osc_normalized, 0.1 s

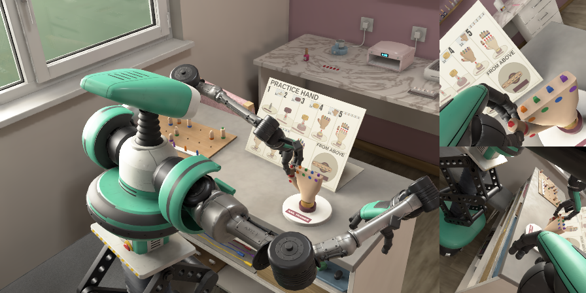R 329 -528 176, 1 0 -100, -6 100 0, 65, tips 15 7 124, 24 87 126, 7 87 125, -10 41 66, -21 39 60. L 471 -138 137, 1 2 -100, -100 -5 -2, 12, tips 15 -33 124, 24 -61 125, 6 -59 125, -10 -43 56, -22 -42 51. Base. Camera -523 -998 1037, 54 66 -52, 75 -65 -5

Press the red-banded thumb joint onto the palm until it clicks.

[0.000, 0.000, 0.000, 0.000, 0.000, 0.000, -0.37, 0.000, 0.000, 0.000, 0.000, 0.000, 0.000, 0.000, 0.000, 0.000, 0.000, 0.000, 0.000, 0.000, 0.000, 0.000, 0.002, 0.000, -0.009, 0.000, 0.000, 0.000, 1.00, 0.000, 0.000, 0.000, 0.000, 0.000, 0.000, 0.000, 0.000, 0.000, 0.000, 0.000, 0.000, 0.000, 0.000, 0.000, 0.000, 0.000, 0.000]
